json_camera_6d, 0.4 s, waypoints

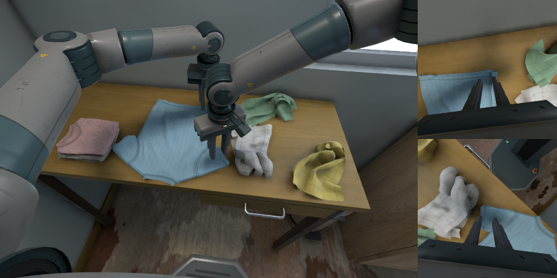R 29 42 641, 0 60 80, -91 34 -26, 30. L -3 -121 769, -1 61 79, 99 10 -7, 29. Base. Head 7 53. Camera 1414, 0 -60 -80
{"right": {"position": [0.029, 0.042, 0.641], "rotation": [0.423, 0.722, -0.548, -0.906, 0.336, -0.257], "gripper": 0.030}, "left": {"position": [-0.003, -0.121, 0.769], "rotation": [0.122, -0.788, 0.603, 0.992, 0.101, -0.069], "gripper": 0.029}, "base": [0.000, 0.000, 0.000], "head": [0.122, 0.920]}

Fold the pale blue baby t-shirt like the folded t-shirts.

{"right": {"position": [0.028, 0.043, 0.643], "rotation": [0.422, 0.723, -0.547, -0.906, 0.336, -0.256], "gripper": 0.030}, "left": {"position": [-0.003, -0.120, 0.770], "rotation": [0.124, -0.789, 0.601, 0.992, 0.102, -0.070], "gripper": 0.029}, "base": [0.000, 0.000, 0.000], "head": [0.120, 0.919]}
